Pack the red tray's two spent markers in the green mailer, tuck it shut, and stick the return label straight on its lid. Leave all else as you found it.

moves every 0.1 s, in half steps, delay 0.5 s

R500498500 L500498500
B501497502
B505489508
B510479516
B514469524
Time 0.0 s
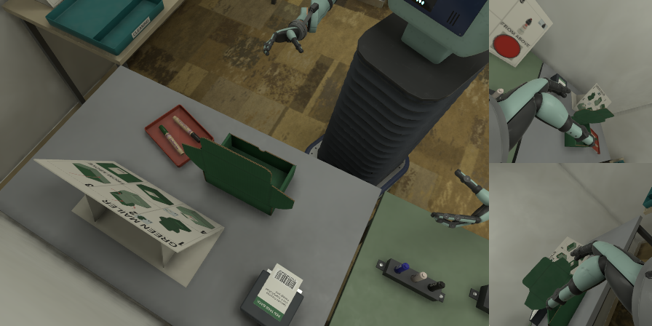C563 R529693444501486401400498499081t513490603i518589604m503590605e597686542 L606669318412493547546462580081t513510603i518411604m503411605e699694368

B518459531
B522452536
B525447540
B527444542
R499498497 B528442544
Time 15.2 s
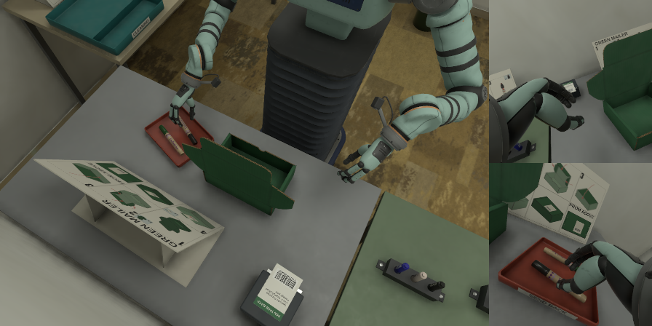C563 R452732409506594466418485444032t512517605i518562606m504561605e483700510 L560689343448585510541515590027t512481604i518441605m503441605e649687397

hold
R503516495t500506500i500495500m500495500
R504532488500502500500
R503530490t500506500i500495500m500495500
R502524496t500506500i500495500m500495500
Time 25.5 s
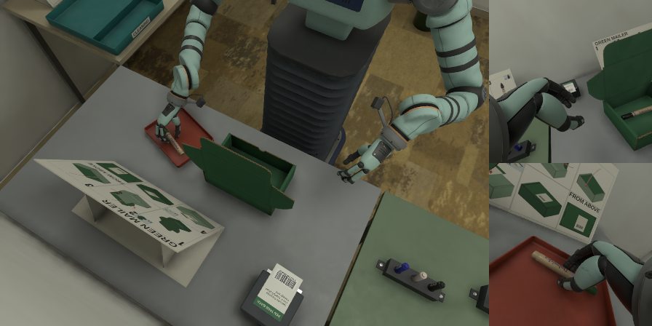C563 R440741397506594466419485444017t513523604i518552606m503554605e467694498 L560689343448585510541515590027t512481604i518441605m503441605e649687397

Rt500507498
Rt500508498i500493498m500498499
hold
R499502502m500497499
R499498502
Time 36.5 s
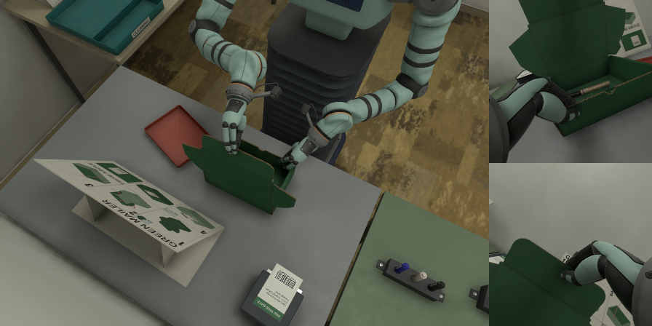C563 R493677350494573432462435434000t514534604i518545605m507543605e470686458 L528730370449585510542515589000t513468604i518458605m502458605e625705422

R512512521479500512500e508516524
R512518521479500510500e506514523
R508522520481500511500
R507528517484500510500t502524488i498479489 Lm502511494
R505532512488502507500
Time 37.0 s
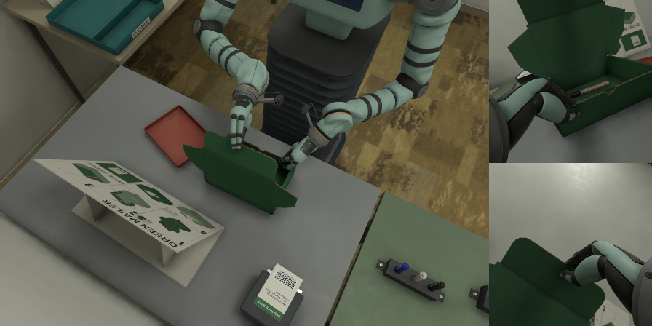C563 R496678354485551415473415454000t515534604i518546606m507543606e473692466 L528730370449585510542515589000t513468604i518458605m502458605e625705422

R503534508488502505500
R501534507488500505500
R500534504490500506500
R499534502490500506500i499482491
R498530499491502505500
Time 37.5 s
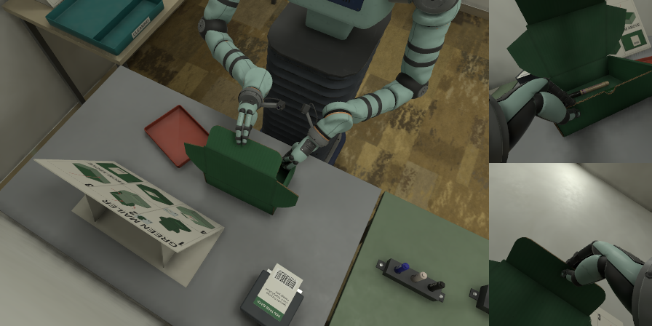C563 R499683359481534408482407469000t514536603i518546606m504545606e476696472 L528730370449585509542516589000t513468604i518458605m504458605e625705422

R496524498492502503500t503527486i499485492
R496518498495500502500
R496514498497500501500
R496508498500500500500
hold
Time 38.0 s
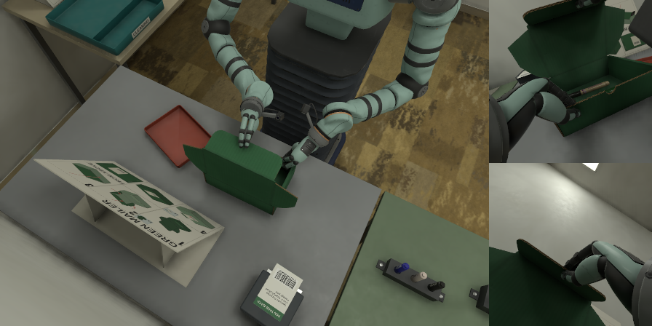C563 R500691361479523405489403479000t513533604i517542604m504544606e478697472 L528730370449585509542515589000t513468604i518458605m505458605e625705422

R496506498
hold
R496504498506500496500t503521490i499489495m500489495 Lt502479491i498515493m499509495
R496496498517500488500t501508497i500496498m500496498 L500498500t500493498i499505498m499503499
R496486500529502481500t500499500i500501500m500501500 Lt500501500i500499500m500499500
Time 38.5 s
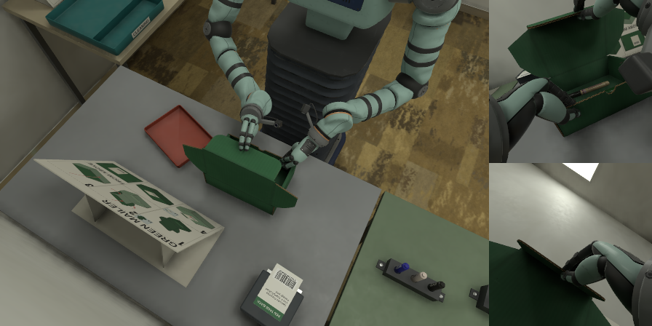C563 R500693360478516404492401485000t512533604i517543604m504546606e478697471 L528730370449585509542515589000t513468604i518458605m505458605e625705422

R496476500535502479500t500499500 L499498502t500501500
R496466500532500480500t500498500i500501500m500501500e497500505 Lt500501499i500498500m500498499
R496460500532500480500t500498500i500501500m500502500e492494494 Lt500502499i500498500m500498499
R497458501532500480500t500495500i500505500m500506500 Lt500505500i500493500m500493500
R505460507529500483500t500490500i500513500m500510500 Lt500512500i500486500m500487501
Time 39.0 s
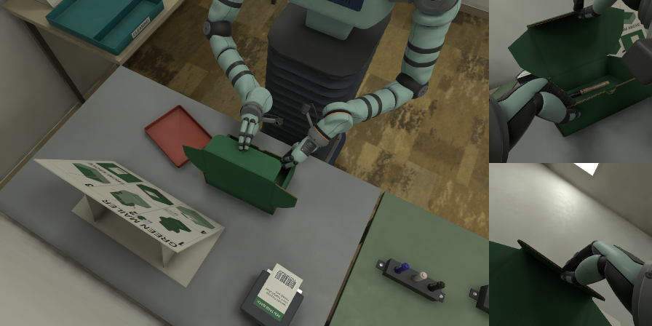C563 R499692360479528406485404475002t512532605i517545605m504548606e479697473 L528730370449585510542515589000t513469605i518458606m505458605e625705421

R508462515528500485500t500489500i500517499m500511499 L502494501t500513501i500484500m499485501
R500466527523498485500i500511500 L509486500t500508500m498489500
R492472534519500485500i500504500 L513476500t500503500i500494500
R481476538520500483500 L521462499
R472476540521500479500e484494505 L529448494
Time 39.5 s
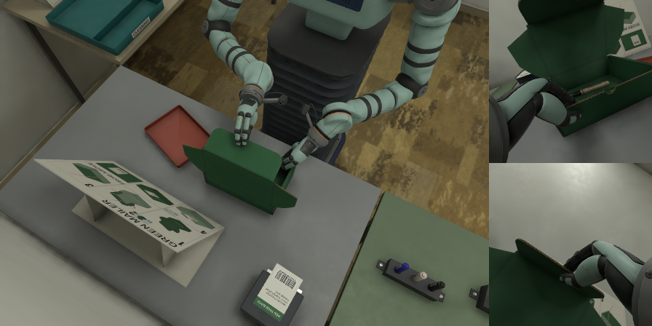C563 R499684361487557419469420448013t512527605i518551605m504553606e478697472 L528730370449585509542515589012t513475604i518451606m506451605e625705422

R460480532521500479500e478490505 L533432483
R451486523520500481500e477486502 L531420469
R437494514520502481500e468482502 L518420449499500497500
R426500506521502479500e459476502 L505426436497500496500
R417504501521500479500 L496430427496498496500
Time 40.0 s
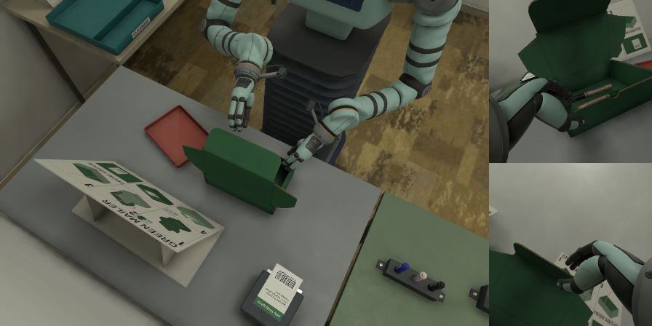C563 R496677370498574433458439433030t512519605i517561605m504561605e476696472 L533722369449585509542516589031t513483604i518439606m504440605e629704421

R413504500521500479500 L492430425496498496500
R417510497520500481500 L494428426496500496500
R424516492518500482500 L494432426497500496500
R443532481513502487500 L484450423497498496500
R464544469509502491500 L473468424
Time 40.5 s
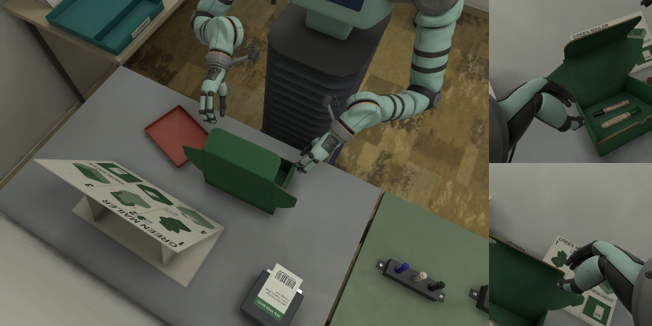C563 R478677373514585449448462423030t512518605i517561605m504561605e466690473 L536702354450587508542516589031t513483604i518439606m504440605e627700403

R483542471506500496500 L469492440498500499500
R496530480 L473510464498500499500
R504514491 L485508486
R504502500 L496502498
L501498503
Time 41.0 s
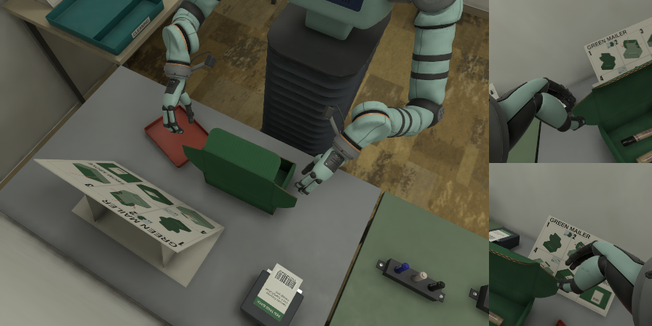C563 R460685369527588462444482419030t512518605i517561605m504561605e459683471 L532687332454588506542516589031t513483604i518439606m504440605e618689384

hold
R503500499t501504500i500498500m500498500 L500502504t500497500i500504500m500502500
R512516493497496501500t501507500i500496500m500495500 L500518513497496501500t500495500i500506500m500505500
R521532488495494502500 L498534521496492503500i500506500
R520532492497496501500t500505500i500496500m500495500 L496534518t499496500i500506500m500505500
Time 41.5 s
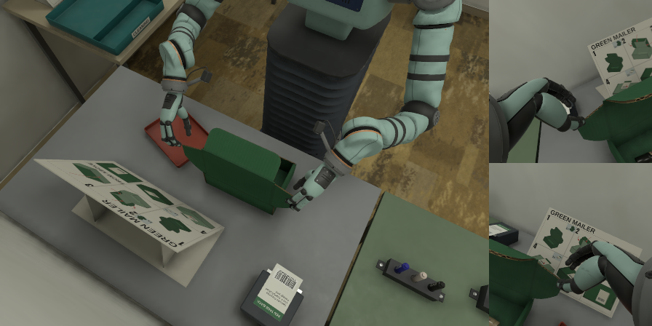C563 R460689366527589463444483419030t512518605i517561605m504561605e460684470 L528689327454589505542517589031t513483604i518439606m504440605e614688381

R516526495t500505500i500496500m500495500 L492526512t499496500i500506500m500505500
R508516497t500504500i500496500m499495500 L493516505t500496500i500506500m500505500
R503506499t500505500i500496500m499495500 L498508504t500496500i500507499m500505500
R502500501t500505500i500496500m500495500 Lt500496500i500507499m500505500
Rt500505500i500496500m500495500 Lt500496500i500506500m500505500
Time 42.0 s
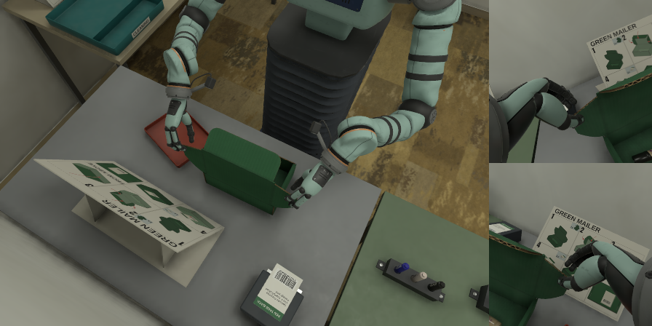C563 R463695364528588462447482418019t513525605i517557605m504556605e463686470 L527695330453588502539519590021t513478604i518445606m504444605e614692386

Rt500505500i500496500m500495500 Lt500496500i500505500m500505500
Rt500505500i500496500m500495500 Lt500496500i500504500m500505500
Ri500496500m500495500 Lt500496500m500505500
Rt500500499i500496500m500500499 Lt500495500i500501500
R502498501500502500500i500495500 L500498500500498500500t501490497i499508497m500502498
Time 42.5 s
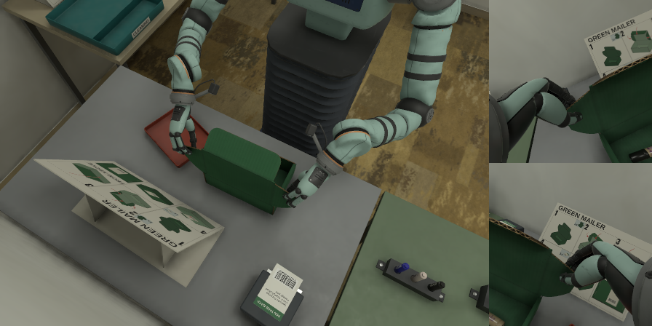C563 R464698363528588462447482417006t513531605i517551605m503549605e464687470 L526698330453588502539518590007t513472604i518454605m504452605e614692388

R501500503504518493500t500504499i500499500m500497499 L501498503508482502500t502480491i498515493m500505496
R504500506505534485500t501515495i500494497m501493498 L504500506516464503500t503472485i497521489m500509494
R505500512506548478500t502526489i499488493m501490496 L506500510522452506500i498519490
R508500515503554475500t504532484i499483491m501487494 L508500515522446511500t504473486i497519490m501510495e455520536
R510500516497548479500t504530484m500486493 L509500518517452515500e477514529
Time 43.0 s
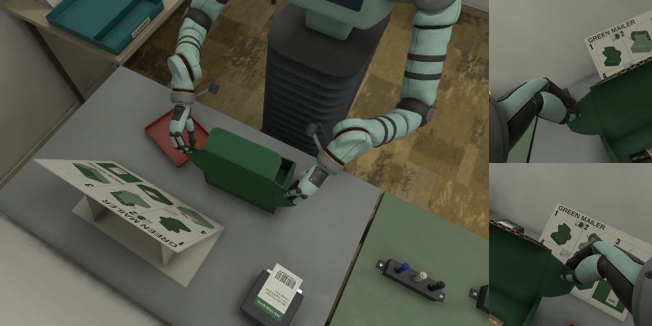C563 R464698363528588462446482418001t513533605i518546606m503547605e464687470 L526698330453588502539518590000t513469605i518457606m504457606e614692388

R514500518494540481500i499485492 L507502521512460517500m502511494e496512522
R517502520490538479500m500485492e533518510 L506502525511462519500e504510520
R520502519488538479500e514512516 L504502529511464523500t507472486i497516492m502512494e507510517
R525504517484532479500t508529485i498487494m499483491e514512520 L500504531509468527500e516508517
R530506517481526480500e525518526 L497506534506474528500e518512522
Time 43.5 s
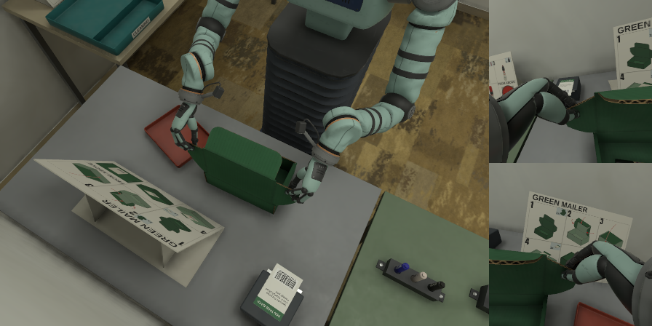C563 R466698366527584453416497446000t511535605i517544604m504547607e477694467 L528698333446584497497502600000t511468604i518460605m503455605e605697396

R533508514480520481500e521516526 L494508535506482525500e515510523
R535510511485514481500e508510524 L489508535506486523500e514508518
R532510507491510482500t509530484i497486493m504486493e504504515 L487508531509488518500t507471485i497518490e502508519
R531510504495512484500e504502504 L485508531511488514500e494506517
R530510502498512481500e506502496 L482508527512488512500e488502510
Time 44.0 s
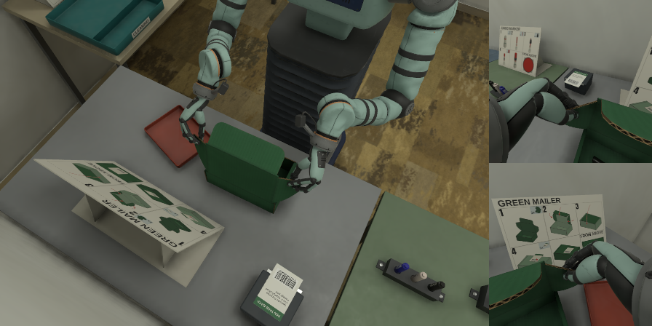C563 R470699371524571434404510476000t509535604i519543604m501548606e484699472 L529699339432571483467490594000t510468604i518460605m501456605e608700402

R530508497499512479500e508500488 L480506523514488512500e478504514
R529510494498510481500e516504490 L479508521514490512500e472506520
R528514498496508485500t504532483i498482491m504487493e521506499 L483512521510492512500e485506522
R529522505489502495500 L489518526498498513500t503470485i497522489m503510495
R528528511481496502500 L494526530487504513500
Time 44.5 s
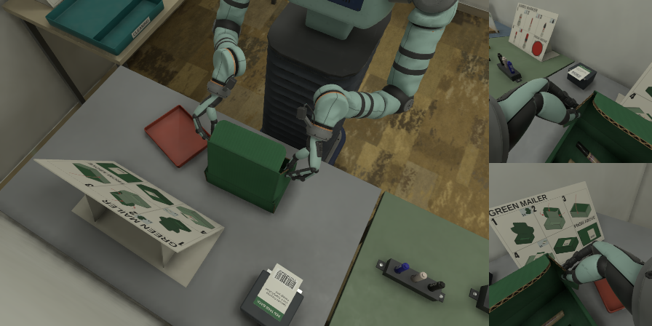C563 R477701373523562425403522489000t512534605i518545605m500546606e486701476 L527701347424561477455477587000t512469604i518458606m501457605e609702407

R527534518478494505500e504512560 L500532531481506515500
R523538520477494506500e507510563 L503536530480506517500e557506530
R520540519475494506500e514508563 L504538529480506517500e546506543
R519542516475494506500e525506557 L505540527480506517500e538504545
R517542515476494504500e536506549 L502540523482504518500
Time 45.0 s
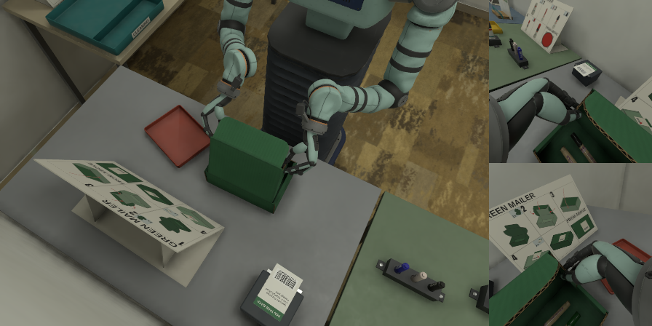C563 R482703376517553417403526497002t513533605i517548606m501548606e489703481 L527704352422553468449474582003t514471605i518456606m503455606e611704413

R516542512478494500500e540506540 L501540521485504517500
R513540509480496499500 L501538516488506516500e514502531
R511534505485496499500 L498534513491506513500t507470485m500513493e502502537
R506516501495494497500 L496514507498504504500e500500518
R503494495506492496500 L494494499506506496500e500500496
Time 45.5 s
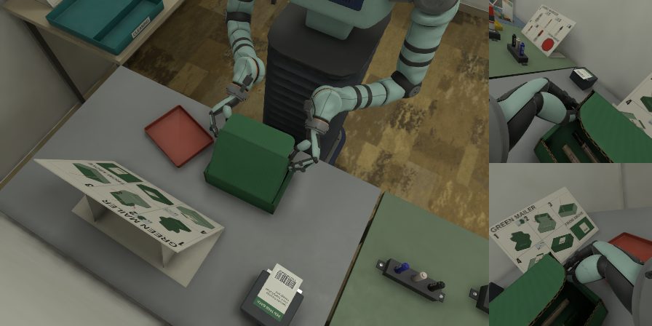C563 R485713382512534407401515493002t511534605i517548605m501549607e497706497 L530713358416534458451484586002t512470605i518456606m504454606e622706425

R498480490516492495500t508531484m503483492 L493478492512508490500t509469485i497520490m503512493
R496474489518492495500 L494474490513508487500
R500484491511492496500 L494482495511508492500
R502494496t508532483i499482491
R503500499502494496500
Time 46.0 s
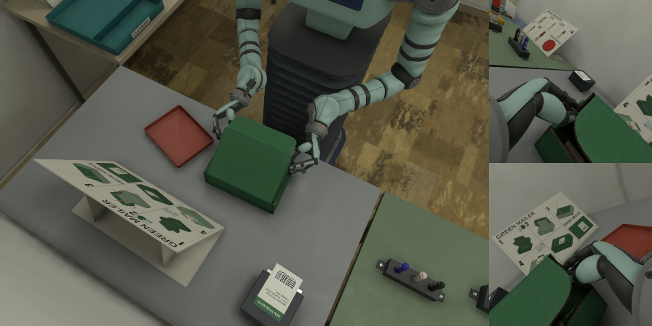C563 R485717384511525404401513493002t510534605i517547605m501550607e502706501 L532717359414525456452486586003t511471605i518458606m501455606e623706431

hold
hold
Rt505526489i499487494m503487494 Lt506475490i498515493m503509496
Rt502509497i499495498m502496498 Lt502491498i499505498m501503499
Rt500499500i500501500m500501500 Lt500501500i500499500m500499500
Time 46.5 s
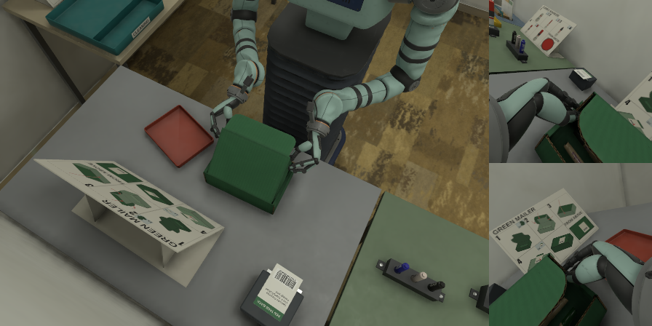C563 R484714383513533406401515492002t511533605i518547605m500549607e499706498 L531714358415533459452484586002t512471605i518458606m501455605e622706429

Ri499501500m500502500 L497498501t500501500m499498500
R504498497t500498500i500502500m499502500 Lt500502499i500499500
Rt500498500i500502500m499503500 Li500499500m499497500
Rt500494499i500505499m500505499 Lt500505500i500494500m499494500
Rt501490499i500512500m502509499 Lt500509500i500485499m500489500
Rt501488499i499516499m502509499 Lt501510500i500478498m501488500
Rt501491500i499512500 Lt501506500i499486498
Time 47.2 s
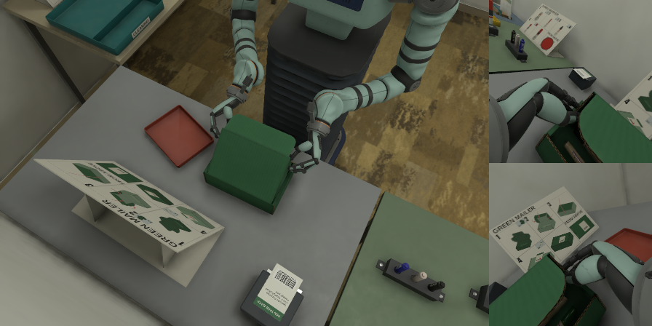C563 R484714383514533407402516491007t512531605i518549605m500551607e498706498 L531714358414533460453483587007t512474605i518455606m501454605e622706429

Rt500495500i499504500m502502500 Lt501501500i499496500m502495500
Rt500499500i500498501 Lt500499500i500503501m502498500
R502496505i500495501 L503496504
R508496520i500496500 L507496512m501500500
R512494535501498503500 L514496522m501500500
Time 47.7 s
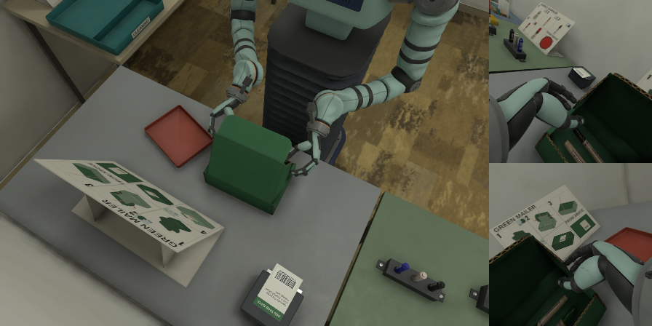C563 R485714382515533407402517490031t512519605i518564605m501561606e498706498 L531714358414533461454483587032t513483605i518436605m501441605e623706428

R502490546505492509500 L521494526
R490486547509488518500 L528492525497502496500
R479484539510484525500e437478538 L536490513496506489500
R472484529512480526500 L542488501496512485500e546488498
R475480519514480527500 L538488492495514484500
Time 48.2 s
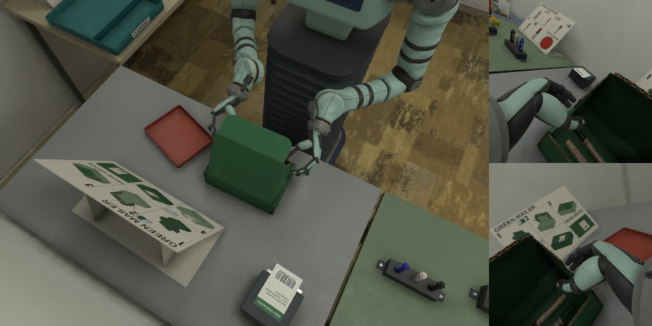C563 R486714386515533407402516490030t512518605i518560605m503561606e499706502 L532714360414533461454483587031t513482605i518439606m503439605e624706431

R480478513513480529500 L530490488493514483500
R485476508513480529500 L520492486494514481500
R487476505514480529500 L512494484494514481500
R488476501513480529500e433462491 L505498485494514481500
R492474498514480527500e436460486 L499500484494516481500
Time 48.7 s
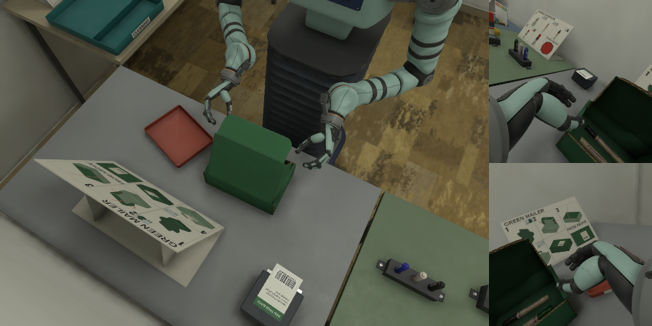C563 R481711396521547414403496475030t512518605i518560605m503561606e483699512 L542712363415540466460490591031t513482605i518439606m504439605e635704432

R493472496514480527500 L495502484494516481500
R496474496514480527500 L493502483494514481500
R498474495513480529500 L490500484494514481500
R501474494513478529500 L488500483492514480500
R502476492514478527500 L490502484492514480500e499482448
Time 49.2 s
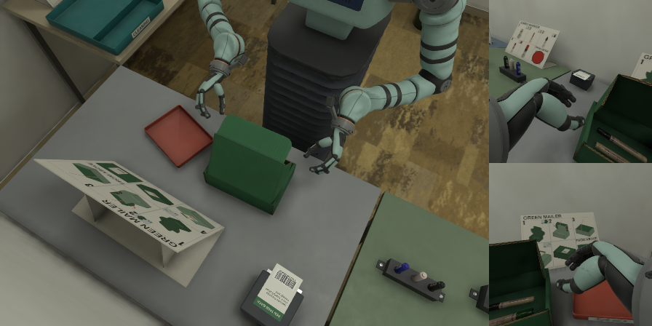C563 R477705397521563426414476455030t512518605i518560605m503561606e465690511 L544712359419553475472503596031t513482605i518439606m504439605e641700420

R503476490514480527500 L489502486494516481500
R504476491513480529500 L490502484495516482500
R507478490513480529500e464460464 L490502484494514481500
R508480488514480527500 L490502484494514481500
R511480487514480527500 L487502485494516481500
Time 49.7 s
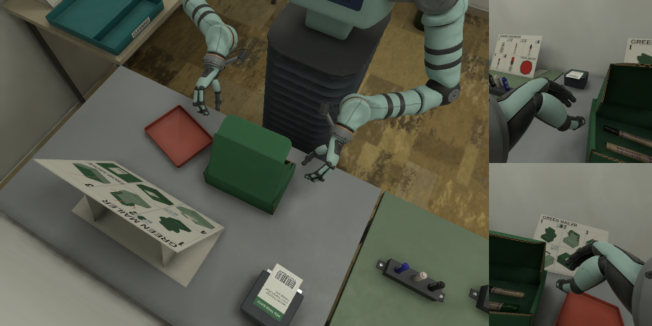C563 R476699396516577438434462435030t512518605i518560605m503561606e453680505 L542714354427566482487514598031t513482605i518439606m504439605e641696407

R512478486514480527500 L487502485494516481500
R513480487514480527500 L489502486494514481500
R513482487514482527500 L491502487495512482500
R511484487511484523500 L492500489496512485500
R507490495507490512500 L496498494
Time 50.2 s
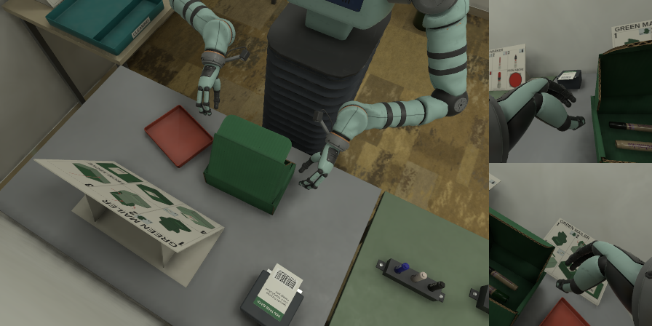C563 R477695392504587451459456420030t512518605i518560605m503561606e444670495 L538716349438578487505520598031t513482605i518439606m504439605e639691395

L501496498499502497500
hold
hold
R517488488t500497500i500503500m500503500 L492500503
R534480472t500492500i500508500m500508500e512510453 L483504503
